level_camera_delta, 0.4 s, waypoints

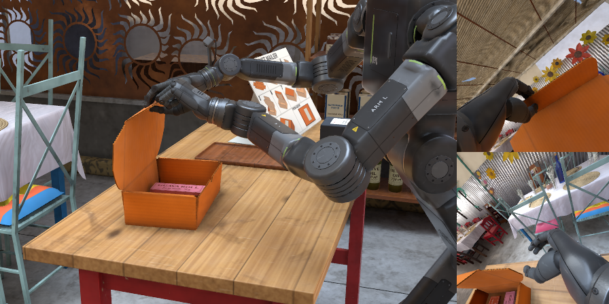R -171 372 1692, -37 43 -83, -89 8 44, 34, tips 15 22 124, 23 71 125, 6 71 125, -10 40 66, -21 39 60. L -170 318 1395, -89 42 17, 41 91 -7, 0, tips 16 -46 121, 25 -59 126, 8 -59 128, -10 -42 56, -22 -42 51. Base. Camera 574, 0 29 96, 100 0 0

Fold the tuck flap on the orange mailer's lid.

R498502500500500500499t500500500i500500500m500500500r501500500l501500500 L496508501498500491500t501495499i498509497m498512496r500500500l501501501 B500500500
